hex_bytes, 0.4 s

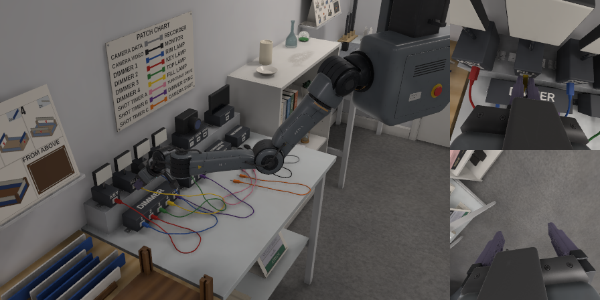R 810 951 2072, 0 100 0, 88 0 47, 94. L -316 991 1421, -54 77 34, 53 0 85, 11. Base. Camera 1126, 0 51 86, 100 0 0

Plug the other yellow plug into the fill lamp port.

80080080080080080000079E7FD7DA7FF7B2805FFF8048037FD
